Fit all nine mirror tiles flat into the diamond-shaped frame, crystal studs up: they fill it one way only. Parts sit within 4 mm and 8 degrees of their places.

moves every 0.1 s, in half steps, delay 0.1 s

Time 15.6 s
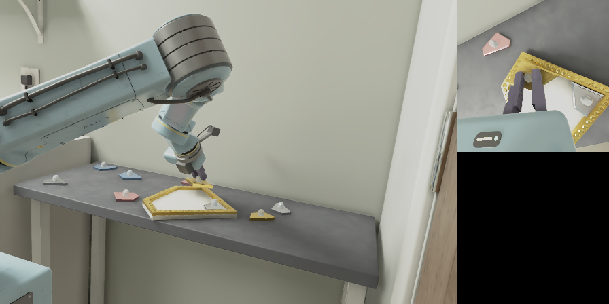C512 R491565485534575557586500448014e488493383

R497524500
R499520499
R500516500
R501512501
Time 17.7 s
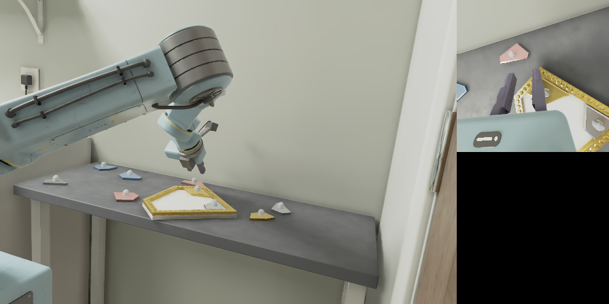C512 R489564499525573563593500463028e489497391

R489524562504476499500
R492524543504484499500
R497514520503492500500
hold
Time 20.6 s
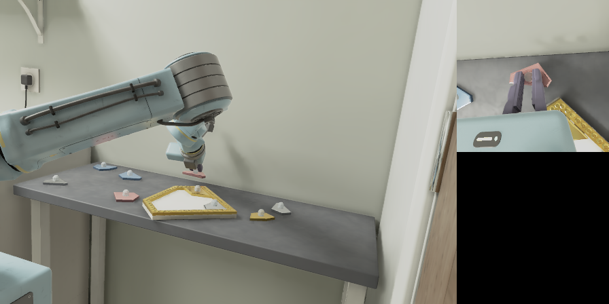C512 R486566512516570569597500477015e489503401

R505480474500532500500
R507492470500536500500e491480497
R508500469500538500500e493484501
R508502469500538500500e489482509
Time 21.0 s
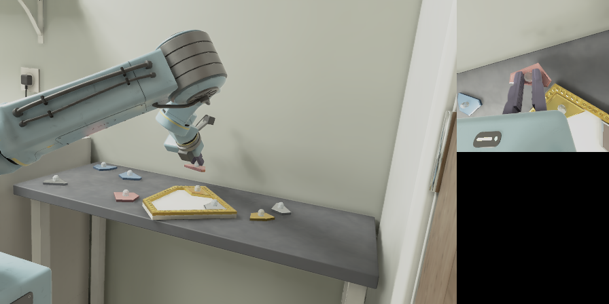C512 R487561507532570564590500455015e486496399

R505500469500538500500e485480510
R504500467500538500500e483480514
R505500469499538499500e483480517
R504500470499538499500e480480520
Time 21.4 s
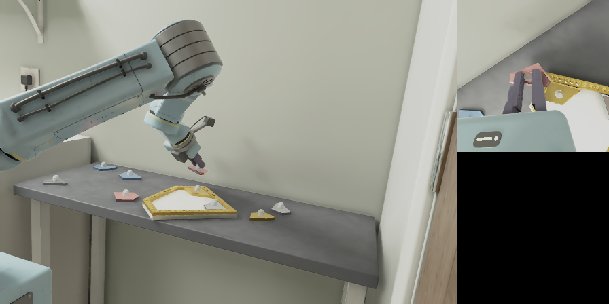C512 R489561500548570552573501432015e484492401

R504500470500538500500e480482520
R504500470500538500500e482484519
R505500469500540500500e483486520
R504500470500538500500e483488520
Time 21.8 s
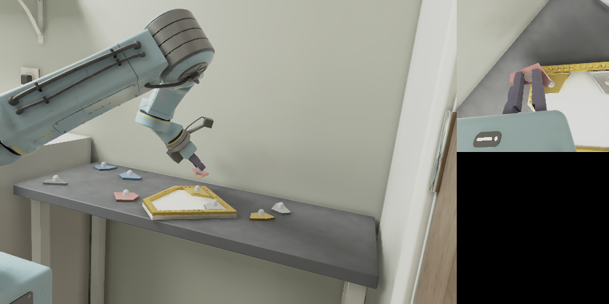C512 R490561493561570537551501414015e480488405

R505500469500538500500e483488520
R502500469500538500500e483490520
R501500470499538499500e486494520
R504500470497538500500
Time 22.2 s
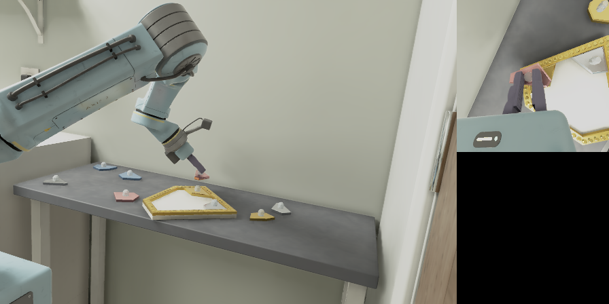C512 R491561487569570518524501403015e476486409

R504500470499538501500
R504500470500538500500
R503498472500538500500
R503498472500538500500e496502513
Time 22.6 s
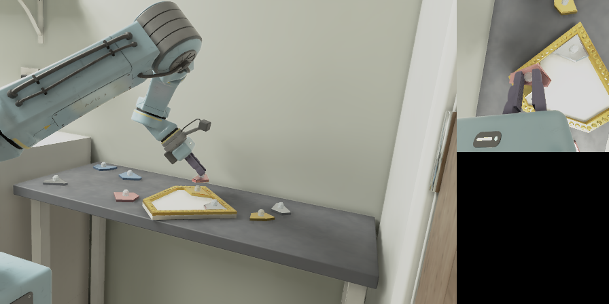C512 R491561480571571497496501400015e474485413

R503500472500538500500e497506511
R503502472500538500500e497506511
R503500472500538500500e496504510
R503500472500538500500e499504510
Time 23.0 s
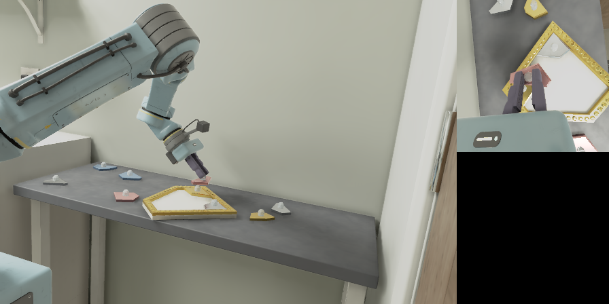C512 R492561474567571478467501406015e473486416

R503500472500538500500e500506508
R501500473500536500500e501506507
R503506475500532500500e503510506
R503512480500528500500e506514506
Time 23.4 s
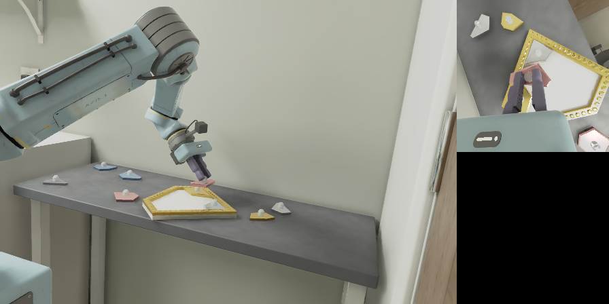C512 R492561468558571460442501418015e473487417

R501520484499520501500e509518506
R501522490499514499500e510518507
R500514494e506512506
R500504500500502500500e501504501
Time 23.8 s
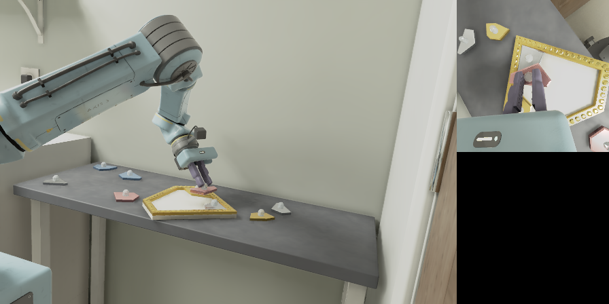C512 R493565464551571451429501429015e474490418

hold
hold
R499510501
R499520504
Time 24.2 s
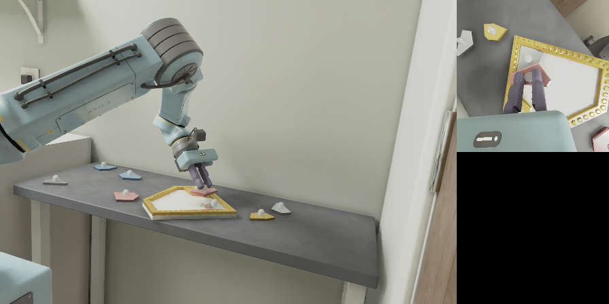C512 R493566464550571450429501430015e475491418

R499522504
R499518501501500501500
R500516500
R500514500
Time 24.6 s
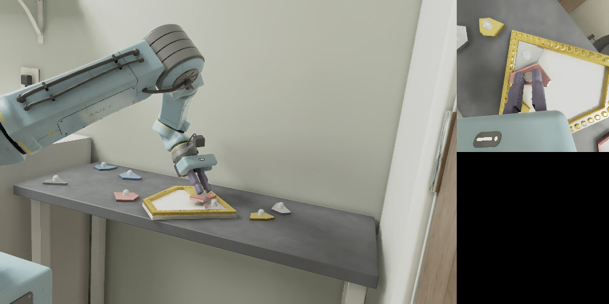C512 R493570465550571450429501430015e475493420

R500510500
R501506499
hold
hold
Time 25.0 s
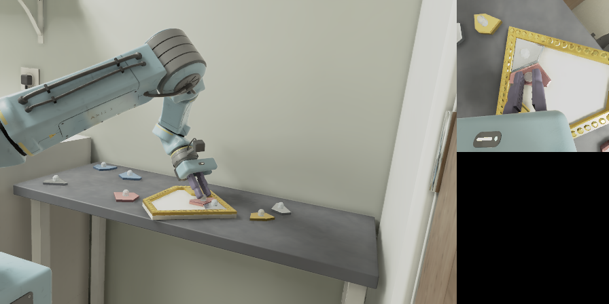C512 R493572465550571451429501430015e476495420

R500500500
hold
R500500500500500500510
hold
hold
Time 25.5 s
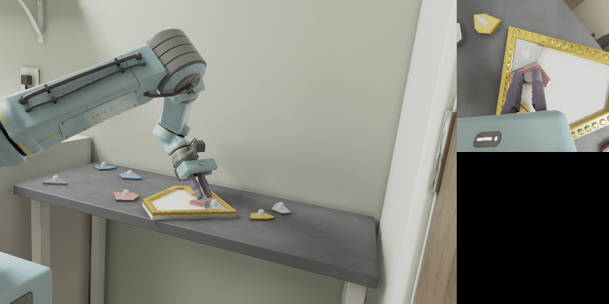C512 R493572464550571451429501430021e476495420

hold
R500498500
R499486499
R496472499500500500503
R487462510500494500500
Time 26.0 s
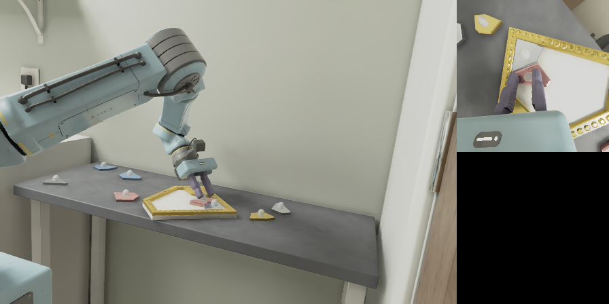C512 R493571464550571451429501430025e476494420

R476460524499488499500e479476510
R459464539499482499500e473480522
R447474549499476499500e468484530
R437486556499470499500e462490539
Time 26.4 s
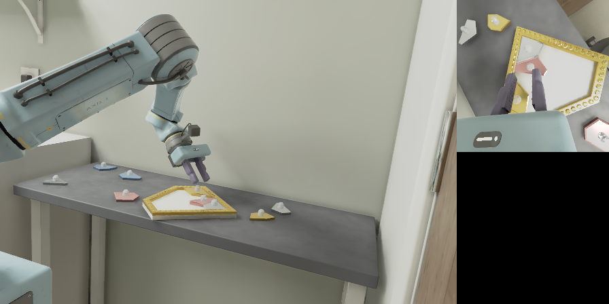C512 R488563469554571454435501424028e471488421

R431496562499468499500e461496546
R429500564497468497500e461502549
R427500563499466496500
R426500564500466497500
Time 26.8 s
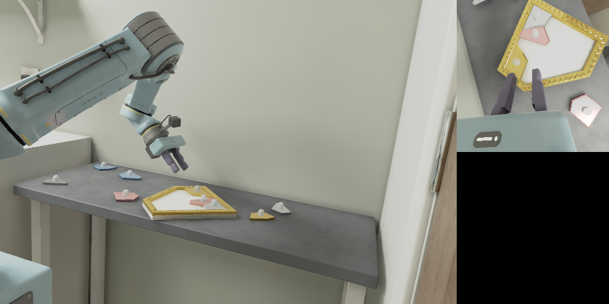C512 R473561482564569467454501411028e463487431

R427500566499466499500e457504544
R427504566499466499500e458510543
R429508562500468497500e459512541
R429512564500468497500e457514542
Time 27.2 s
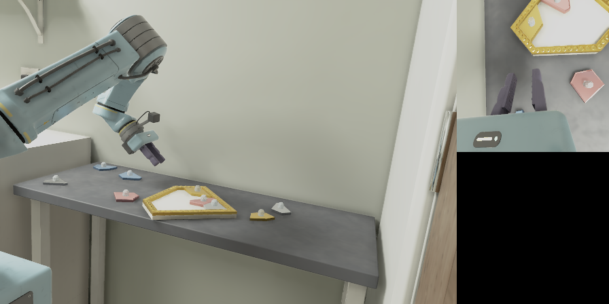C512 R457561496572568484478500402028e453488441

R430516566500468497500e457518542
R437520556501470499500e464522537
R447522546501474499500e469522531
R461524534501482499500e478522526
